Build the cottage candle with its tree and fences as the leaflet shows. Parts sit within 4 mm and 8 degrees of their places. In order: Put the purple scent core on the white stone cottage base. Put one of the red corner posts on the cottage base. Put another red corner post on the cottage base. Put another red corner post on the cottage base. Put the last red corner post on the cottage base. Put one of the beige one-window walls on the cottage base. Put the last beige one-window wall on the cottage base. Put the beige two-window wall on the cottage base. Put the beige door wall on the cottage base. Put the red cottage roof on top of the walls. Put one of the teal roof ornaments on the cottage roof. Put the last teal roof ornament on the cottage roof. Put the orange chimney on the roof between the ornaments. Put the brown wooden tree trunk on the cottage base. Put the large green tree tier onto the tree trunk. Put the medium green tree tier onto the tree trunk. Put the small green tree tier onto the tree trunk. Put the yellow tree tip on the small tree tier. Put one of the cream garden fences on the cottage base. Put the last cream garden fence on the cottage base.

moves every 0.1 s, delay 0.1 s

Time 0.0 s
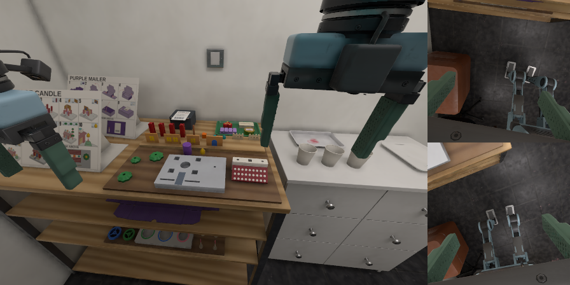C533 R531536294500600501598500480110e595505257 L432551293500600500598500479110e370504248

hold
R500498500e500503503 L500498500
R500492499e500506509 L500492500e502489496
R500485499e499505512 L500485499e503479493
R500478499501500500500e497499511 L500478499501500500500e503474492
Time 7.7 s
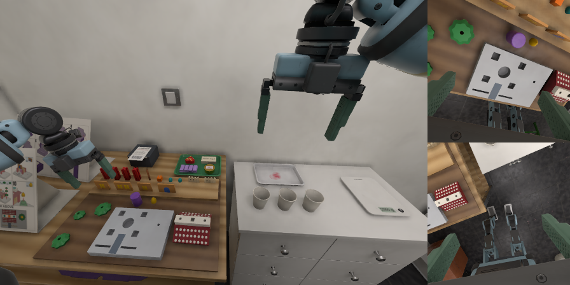C533 R535541314500600501598500480110e593523277 L406602339523597499597477511110e360560269

L519509516500506507500e515501525
L517506515500506507500e515499523
L515503514501506507500e514496521
L513502512501505507500e513496518
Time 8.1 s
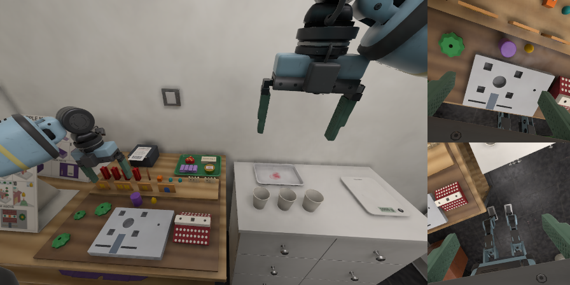C533 R535541314500600501598500480110e593523277 L414606346513599497599487502110e367561280

L510500511502504506500e511495515
L509498510502503505500e509494511
L506500507501503505500e508495510
L505498506501502504500e506495507
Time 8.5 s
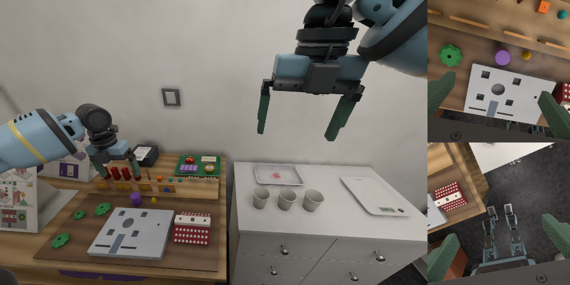C533 R535541314500600501598500480110e593523277 L418605351504600499600496496110e372559287

L503500504501501503500
hold
hold
L502508500500501500460
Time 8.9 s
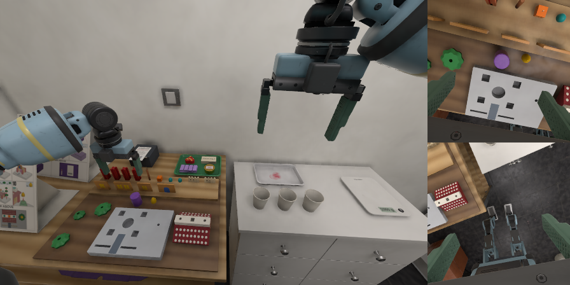C533 R535541314500600501598500480110e593523277 L419605352500600500600500495110e374557289

L504519501500501500460
L504534501500500500460
L502543501500500500460
L501544500
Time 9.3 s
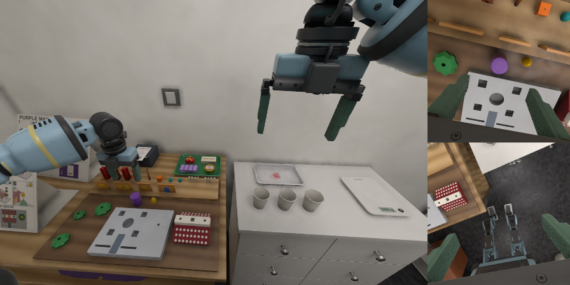C533 R535541314500600501598500480110e593523277 L421616352500600500600500494069e374560290

L500539500
L500528500
L500518500
L500508500
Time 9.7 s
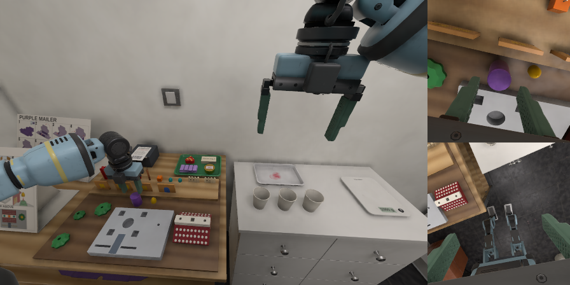C533 R535541314500600501598500480110e593523277 L421631352500600500600500494050e375566290

hold
L500500500
hold
L500501500
L501506500501500499500
L501511500e500500500
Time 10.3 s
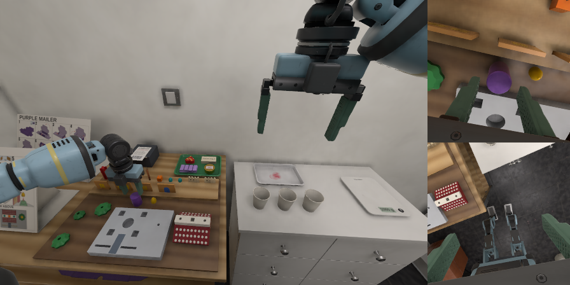C533 R535541314500600501598500480110e593523277 L421632352500600500600500494050e375567290

L500516500
L500517501
L500515500
L500508501
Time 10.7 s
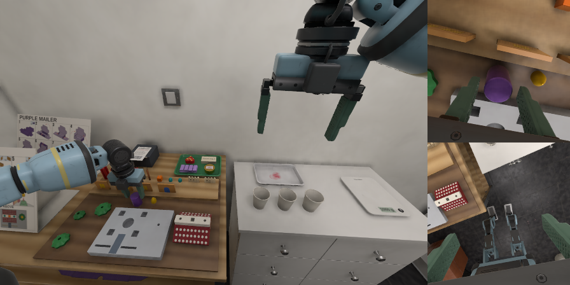C533 R535541314500600501598500480110e593523277 L421639352501600501600499494050e376568290

L500503500
hold
hold
L500500500500500500478
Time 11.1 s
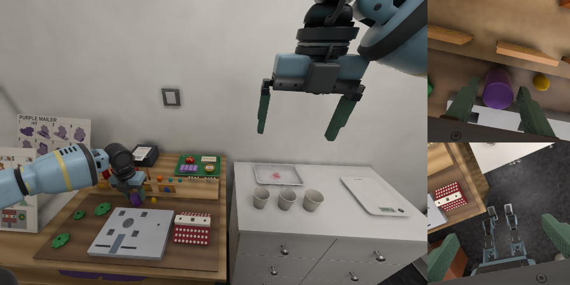C533 R535541314500600501598500480110e593523277 L421640352501600501600499494050e376569290

hold
hold
hold
hold
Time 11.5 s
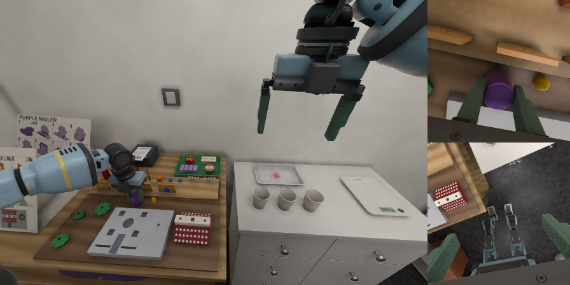C533 R535541314500600501598500480110e593523277 L421640352501600501600499494034e376569290

hold
L500493500500500500493
L500484497
L501476487
L502475475
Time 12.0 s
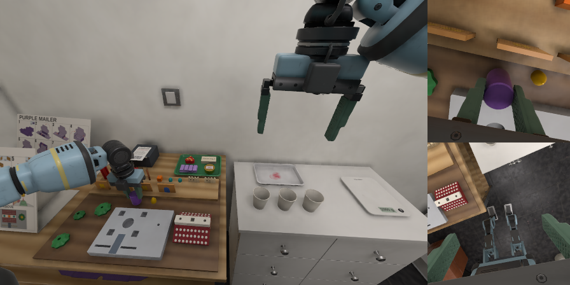C533 R535541314500600501598500480110e593523277 L421636351501600501600499494034e375568290

L503482464
L504493459
L503501462
L503504469
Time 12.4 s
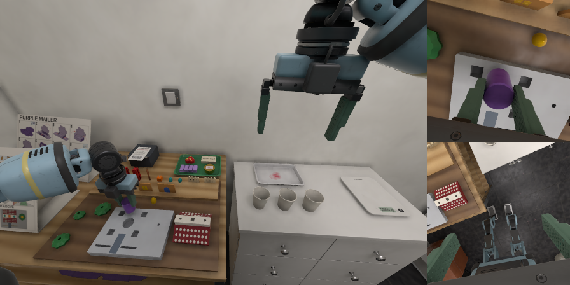C533 R535541314500600501598500480110e593523277 L423630334501600501600499494034e367564280

L502506479
L501507488
hold
hold
